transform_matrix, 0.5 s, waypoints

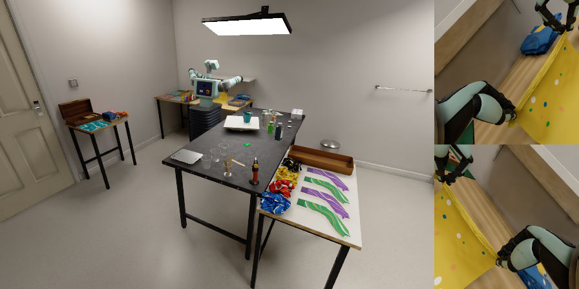R 577 31 927, 8 2 -100, 97 23 9, 0, tips 12 29 105, 18 39 105, 4 41 105. L 570 236 918, 8 -2 -100, -98 18 -8, 0, tips 13 -33 105, 18 -42 105, 4 -39 106. Base. Camera -2154 -1458 1615, 76 46 -45, 52 -86 0
right matrix: -0.234 0.969 0.083 0.577 0.972 0.233 0.019 0.031 -0.001 0.085 -0.996 0.927; gripper: 0.000; thumb: 0.012 0.029 0.105; index: 0.018 0.039 0.105; middle: 0.004 0.041 0.105
left matrix: -0.182 -0.980 0.078 0.570 -0.983 0.181 -0.017 0.236 0.002 -0.080 -0.997 0.918; gripper: 0.000; thumb: 0.013 -0.033 0.105; index: 0.018 -0.042 0.105; middle: 0.004 -0.039 0.106
base: 0.000 0.000 0.000

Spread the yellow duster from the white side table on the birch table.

right matrix: -0.216 0.965 0.147 0.591 0.976 0.214 0.029 0.030 -0.004 0.150 -0.989 0.885; thumb: 0.016 0.059 0.090; index: 0.015 0.022 0.095; middle: 0.004 0.031 0.100
left matrix: -0.174 -0.974 0.143 0.581 -0.985 0.173 -0.020 0.236 -0.005 -0.144 -0.990 0.878; thumb: 0.016 -0.062 0.090; index: 0.015 -0.024 0.096; middle: 0.005 -0.029 0.099
